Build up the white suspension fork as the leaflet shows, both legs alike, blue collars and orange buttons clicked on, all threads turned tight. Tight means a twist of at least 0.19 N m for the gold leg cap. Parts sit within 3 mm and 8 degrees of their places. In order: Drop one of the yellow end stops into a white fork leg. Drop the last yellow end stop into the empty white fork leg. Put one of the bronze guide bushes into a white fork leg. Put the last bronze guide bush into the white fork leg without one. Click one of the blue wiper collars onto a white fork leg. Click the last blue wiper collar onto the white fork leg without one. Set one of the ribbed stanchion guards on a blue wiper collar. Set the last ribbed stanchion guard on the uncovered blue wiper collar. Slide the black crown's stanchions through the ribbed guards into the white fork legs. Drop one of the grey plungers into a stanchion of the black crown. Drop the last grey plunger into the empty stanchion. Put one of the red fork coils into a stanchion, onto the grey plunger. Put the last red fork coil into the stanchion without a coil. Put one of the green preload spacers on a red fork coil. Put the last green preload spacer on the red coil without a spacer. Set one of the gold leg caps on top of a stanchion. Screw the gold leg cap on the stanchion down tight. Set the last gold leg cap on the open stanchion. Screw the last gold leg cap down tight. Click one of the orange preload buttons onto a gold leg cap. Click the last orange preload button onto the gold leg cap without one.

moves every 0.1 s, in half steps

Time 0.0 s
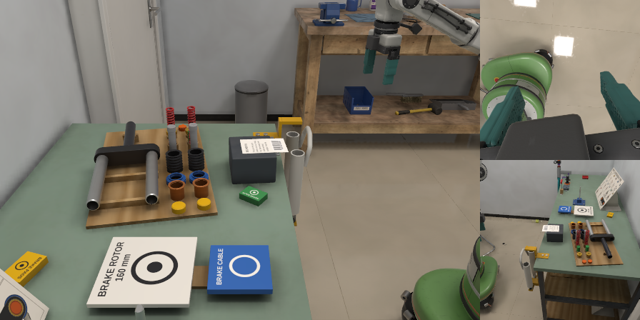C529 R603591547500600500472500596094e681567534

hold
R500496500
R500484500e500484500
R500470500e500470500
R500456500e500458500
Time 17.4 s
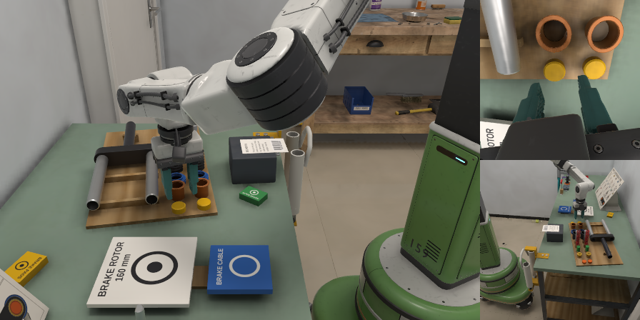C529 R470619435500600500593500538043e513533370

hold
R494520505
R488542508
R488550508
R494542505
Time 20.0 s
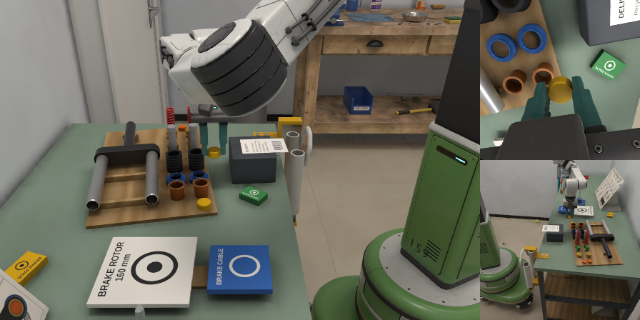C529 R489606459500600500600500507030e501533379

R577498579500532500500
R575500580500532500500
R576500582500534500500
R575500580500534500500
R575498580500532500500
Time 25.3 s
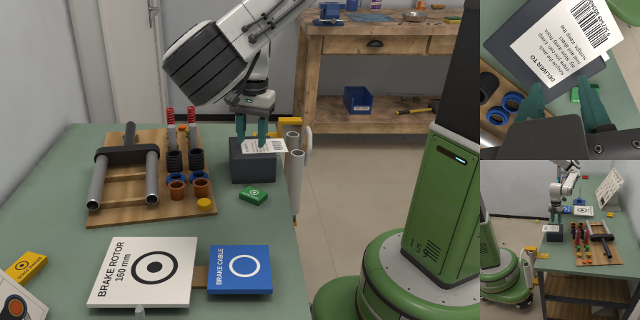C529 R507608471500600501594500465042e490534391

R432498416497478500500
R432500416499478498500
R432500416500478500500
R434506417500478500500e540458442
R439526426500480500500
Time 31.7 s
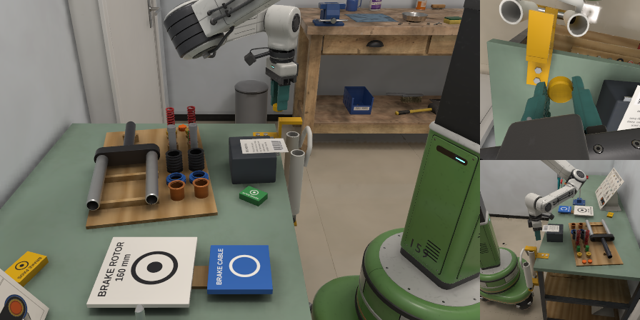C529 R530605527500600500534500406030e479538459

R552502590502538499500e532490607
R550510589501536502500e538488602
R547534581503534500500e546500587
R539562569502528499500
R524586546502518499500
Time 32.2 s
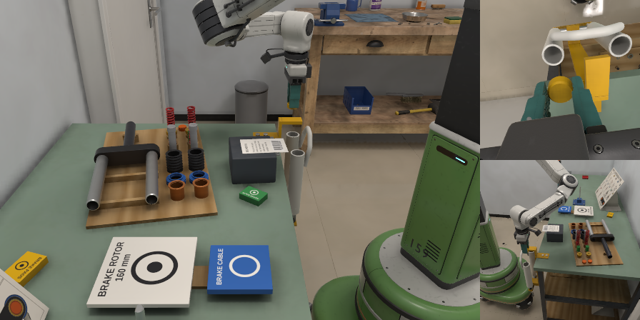C529 R542615548500600500504500400030e490538484

R511598522503508500500
R502592506
R498572501501500502500
R499542498
hold
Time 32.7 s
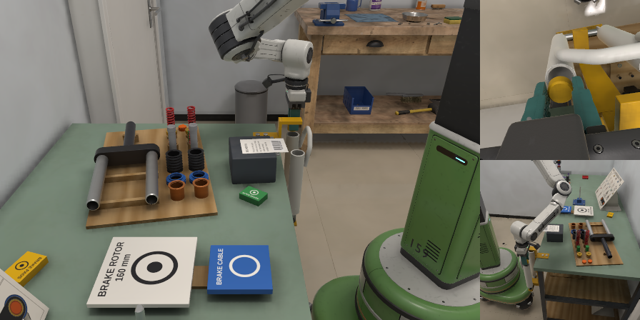C529 R543633549500600500502500400030e499546486

hold
hold
hold
hold
R503512500
R506524500
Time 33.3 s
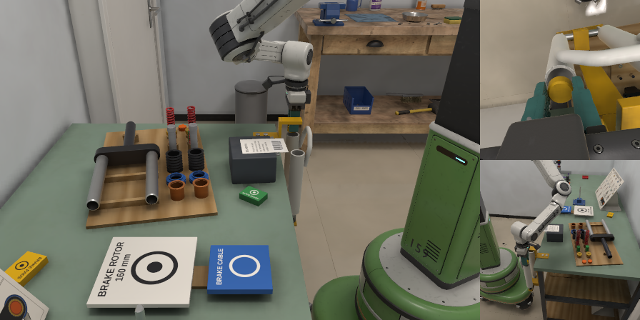C529 R544635549500600500502500400030e499547485

R504526499e510506505
R502520499
R500512500
hold
R500500500
hold
R500500500500500500515
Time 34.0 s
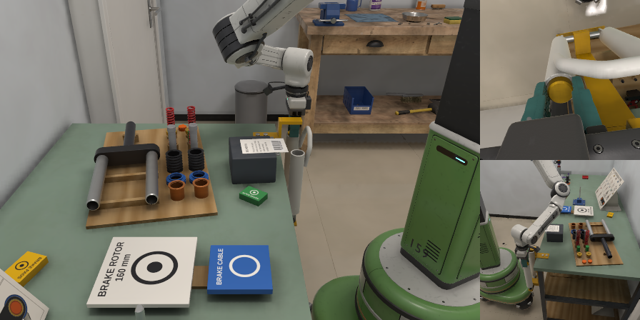C529 R544638549500600500502500400030e501548486

hold
hold
hold
hold
hold
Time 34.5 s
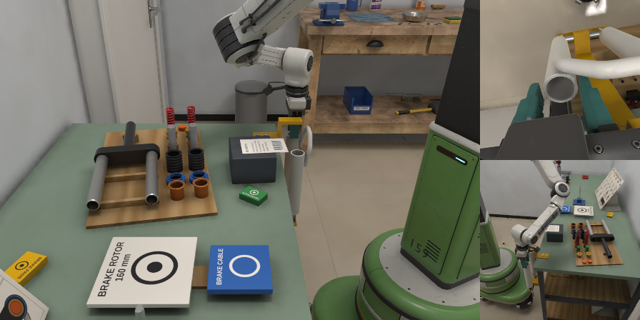C529 R544638549500600500502500400045e501548486

hold
hold
hold
hold
hold
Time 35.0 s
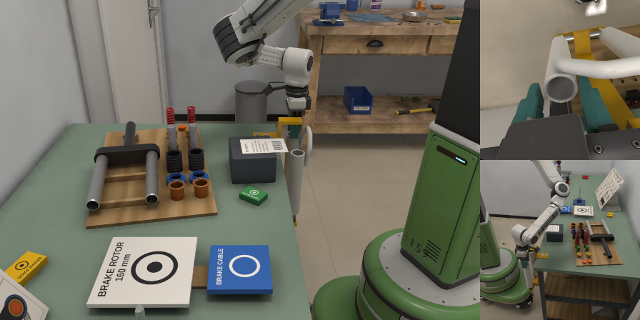C529 R544638549500600500502500400045e501548486

R500466500
R500430500
R499404498
R495396491499498498504e459456498
R482400473499494498500
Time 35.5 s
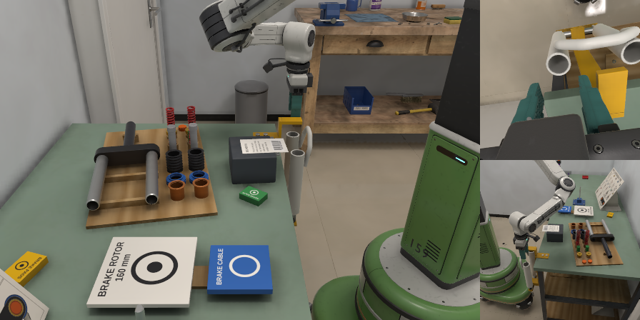C529 R544620548500600501502501400045e494541485

R468414454500490500500
R454442431500486500500
R442470415497482500500
R437488406497480500500e452490399
R437496406499480498500e458488394
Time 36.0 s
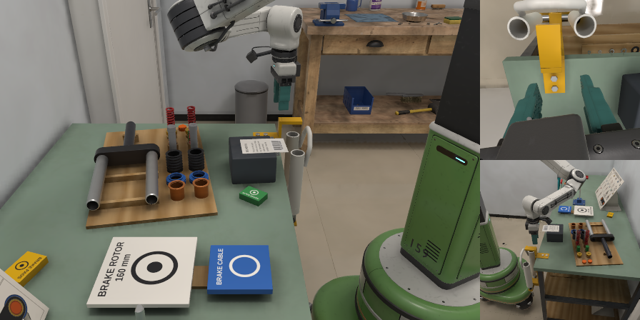C529 R529606528500600501518501402049e480536466

R437500403499482498500
R436502405498480501500
R436502405498480501500
R437502406497480500500
R437500406499482498500
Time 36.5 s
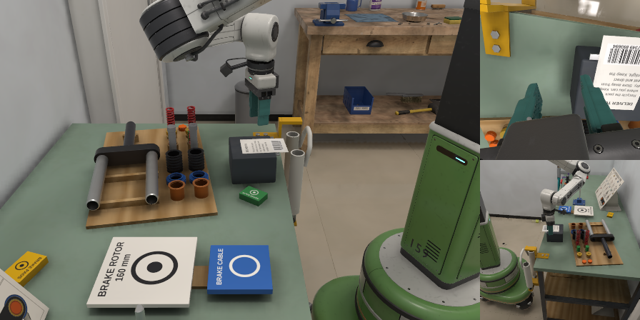C529 R512607502500600500535500406049e473532434

R437500406500482500500e500464384
R437500406500480500500
R437500406497480500500
R437498406497480500500
R436498408500480500500
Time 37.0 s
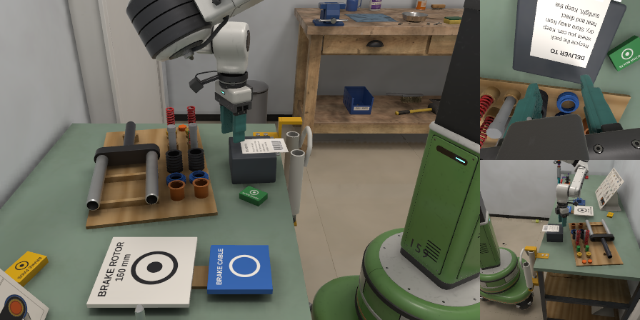C529 R496606477500600500551500414049e477523403

R437500406500480500500
R437502406500482500500
R440512412500482500500
R446528420500484500500
R464546446500488500500e525504473
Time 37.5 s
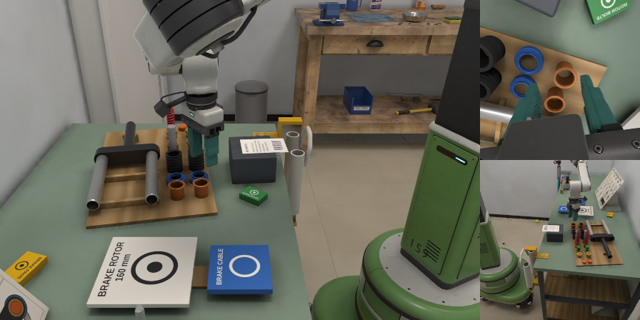C529 R480611454500600500565500424049e488515381

R483556475
R495538494
hold
R501500502
hold
hold
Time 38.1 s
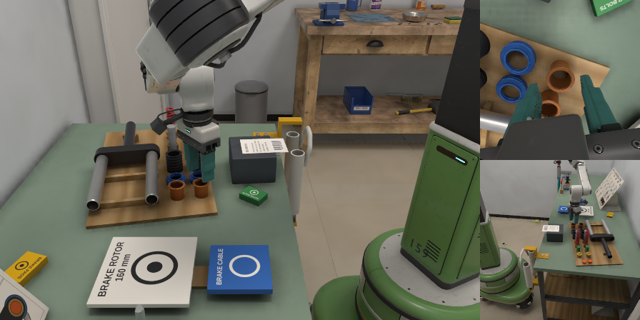C529 R479617452500600500565500424049e490518381

hold
R500512500
R500526500
R500532500
R500528500
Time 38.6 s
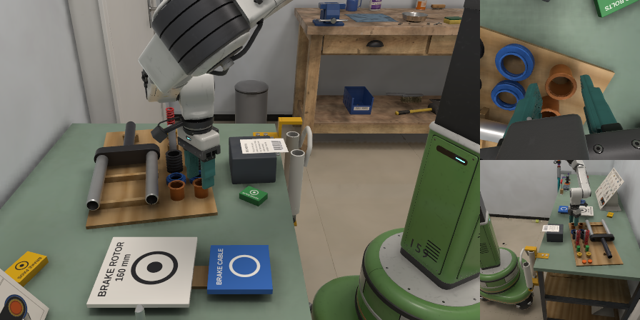C529 R479623452500600500565500424049e490521382

R503516500
R500504500
hold
R500498500500500500479
hold
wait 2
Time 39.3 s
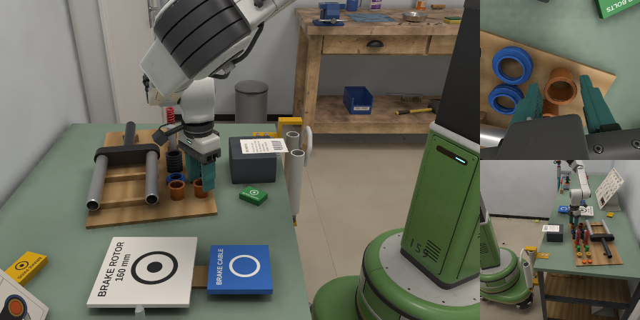C529 R479624452500600500565500424043e490522382

hold
hold
hold
hold
R500470500
R501438502
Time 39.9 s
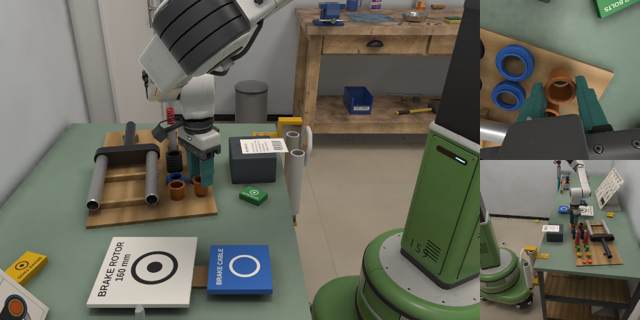C529 R479620452500600500565500424038e490521382

R509416511498502501500
R524412524500508500500
R542424543500514500500
R558444558499518498500
R567468569499520498500e456508562
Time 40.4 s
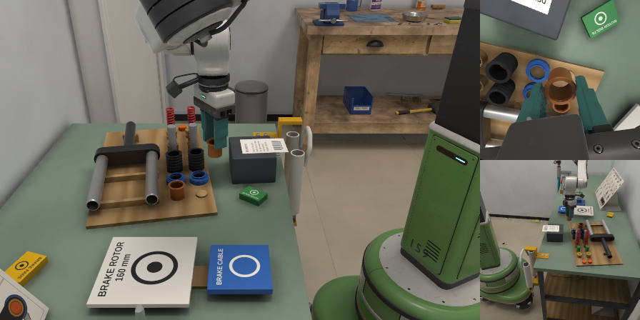C529 R489601463500600500557500418038e485512384

R574488573500522500500e456524575
R575496575500522500500e460534585
R575498575500522500500
R575500575500522500500
R575500575502524499500
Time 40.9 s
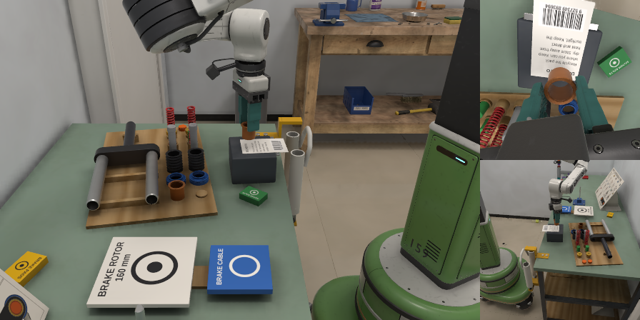C529 R509600483500600500539500408038e475521407

R575500575502524499500
R573500575500522500500
R574500573500522500500
R574500573500522500500
R574510573500522500500
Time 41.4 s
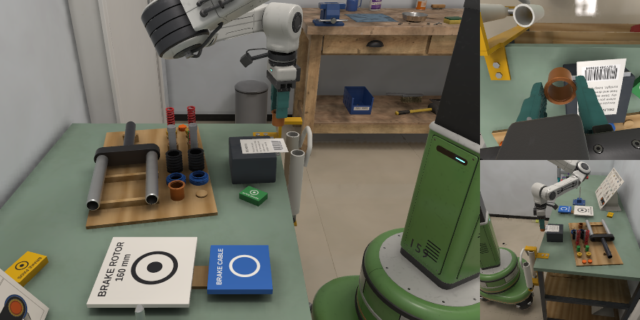C529 R529600502500600500518500402038e473532438

R571522573500522500500
R565540566503520500500e531530597
R556560555503518500500e537534576
R541580541502512499500e539540548
R526590527502508499500
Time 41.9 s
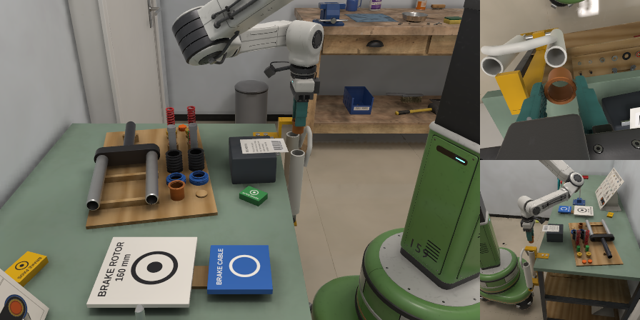C529 R543613517500600500504500400038e482542462

R513584512
R504568505
R500540500
R500514500500500500500
R500500500
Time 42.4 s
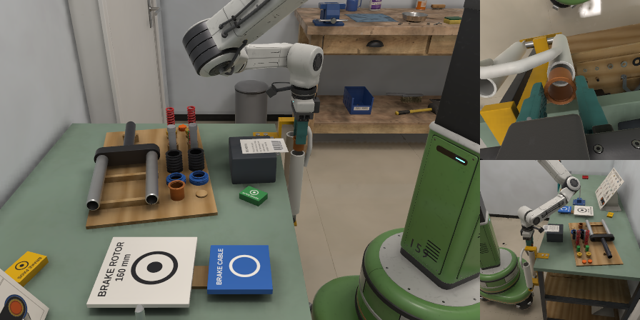C529 R545628518500600500502500400038e487548462

hold
R499500498
R499510498
R499520498
R499522498
R500520500
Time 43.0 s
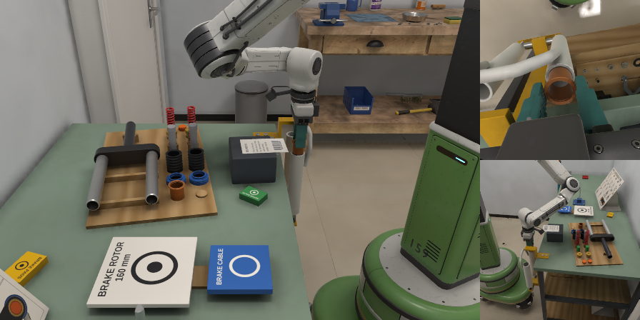C529 R544631518500600500502500400038e488549462

hold
R500504500
hold
hold
R500518500
R500534500498500501510
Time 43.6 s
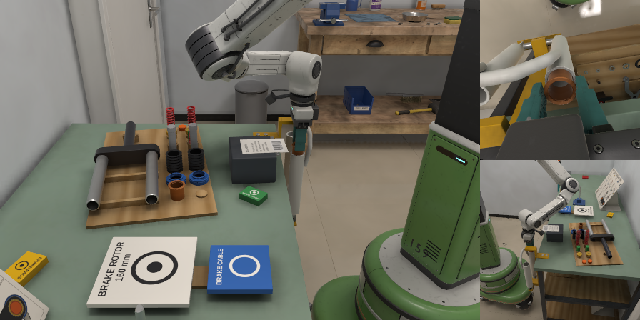C529 R544633518500600500502500400038e489550462

R500528500500500500508
hold
hold
hold
hold
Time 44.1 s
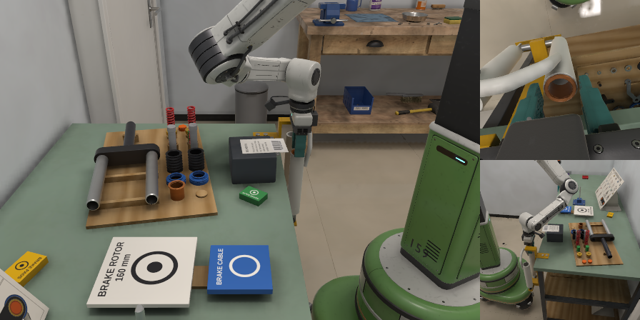C529 R544638518500600500502500400046e490551462

hold
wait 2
R500468500
R500434500
R493408495e469462501
R485400486498496501503e462456493
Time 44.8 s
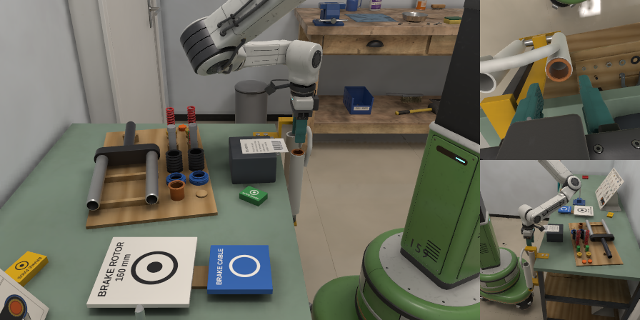C529 R544626518500600500502500400046e486547461

R467406471498492501500e458454470
R449420457500488500500e454454444
R435442443500482500500
R424462434499480498500
R420480429499480498500
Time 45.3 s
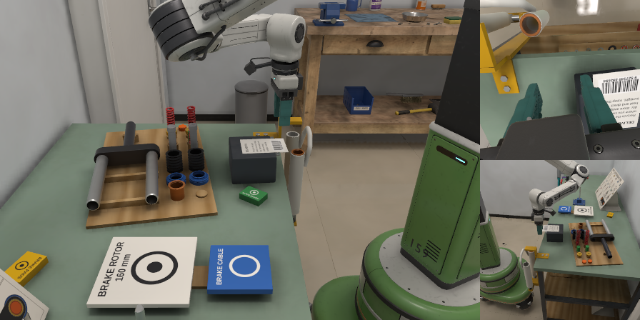C529 R527607504500600501517500401049e475535444

R417492429498480501500
R417498429498478501500
R416500427500478500500
R416500427500480500500
R416500427500480500500
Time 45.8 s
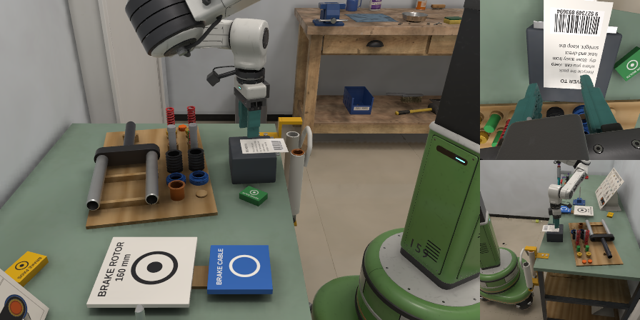C529 R505606484500600500535500406049e474524414

R417500429499478498500e516454409
R417500429500478500500
R417500429500478500500
R417498429500478500500
R416498427498480501500
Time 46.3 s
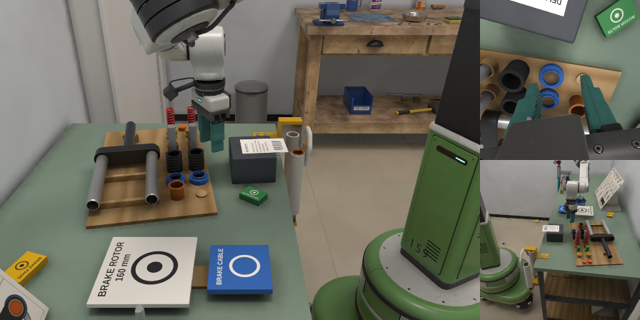C529 R483606465500600500553500415049e480514391

R417502429498480501500
R420514432500480500500e527486458
R429528440500482500500e522498470
R453546458500488500500e515518490
R479556481
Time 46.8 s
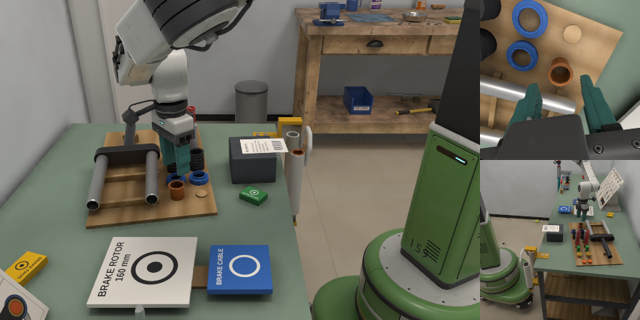C529 R466612450500600500565500424049e487512382

R495538497
hold
hold
hold
R500514500
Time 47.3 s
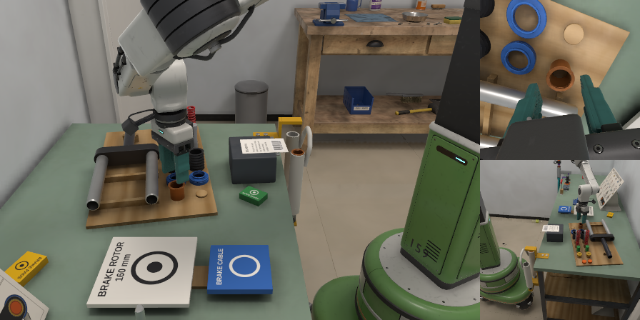C529 R465617450500600500565500424049e487515382

R502528499
R503534500
R501528502
R501518502
hold
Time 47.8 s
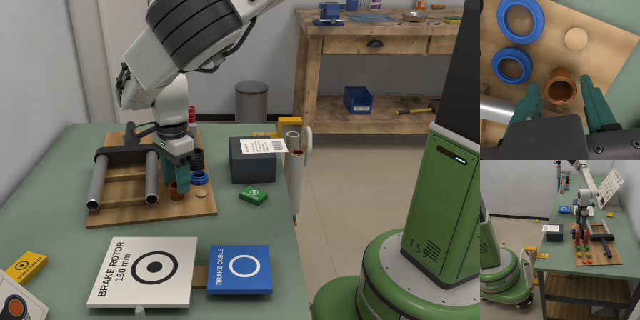C529 R466624450500600500565500424049e488520384

hold
R500498500500498500479
hold
R500500500500500500500
hold
hold
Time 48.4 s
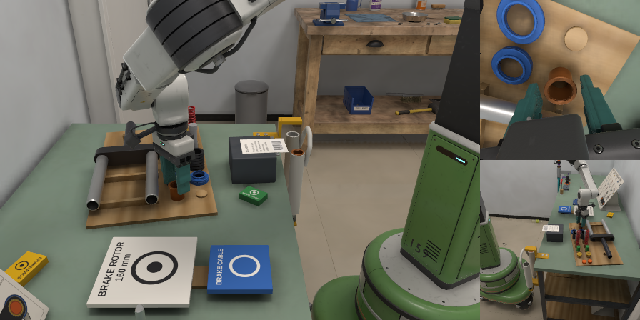C529 R466624450500600500565500424044e488520384

hold
hold
hold
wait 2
R501466502
R503430503
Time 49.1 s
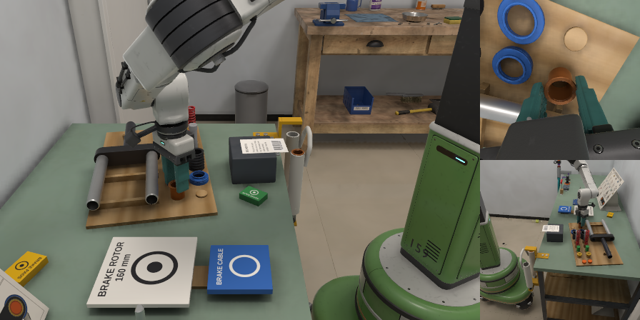C529 R466622450500600500565500424038e488519383

R512408514500504500500e487440488
R526408533500506500500e479442503
R543426556500510500500
R559450571499514498500
R568476584499518498500
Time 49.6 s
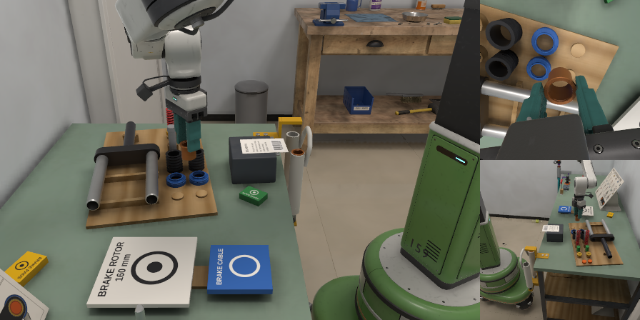C529 R474601460500600500560500420038e482508386

R570492587500518500500
R570498590500518500500e460528582
R570498590500518500500e462528594
R572500589500518500500e467530600
R570500587502518499500e474532602
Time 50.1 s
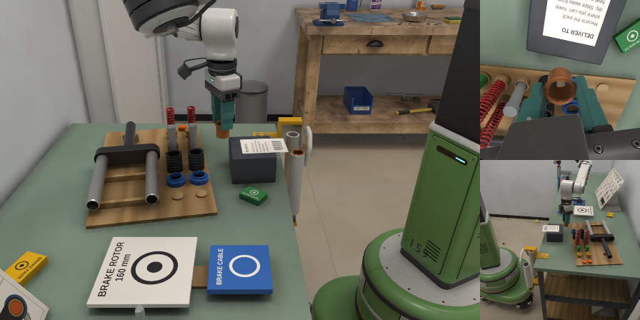C529 R491600482500600499547500412038e472515409

R570500587502518499500e481532606
R570500587500518500500
R570498587500518500500
R572500589500518500500
R572500589501518502500
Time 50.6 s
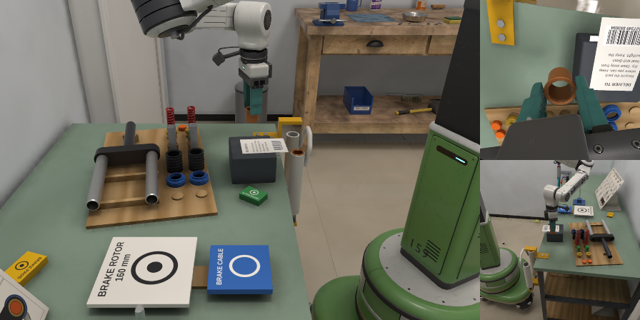C529 R512600508500600499530499405038e469523439

R569500589501518502500e517518617
R569498589502518499500e524512614
R570500587502518499500e533512612
R570506587502516499500e542512609
R569516586500516500500
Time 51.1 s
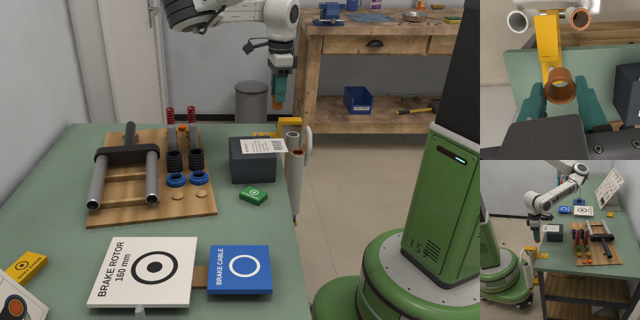C529 R530601531500600500514499401038e477527470

R564534580501516502500
R557556569503514500500
R543580553502512499500
R527594537502508499500
R513592518e539538514
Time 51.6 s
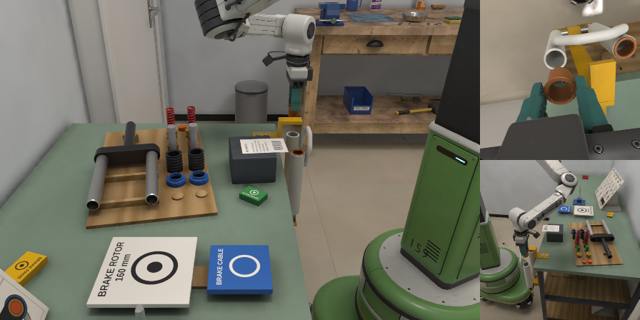C529 R544617548500600499502499400038e492536488

R502576506
R498544501
hold
hold
hold
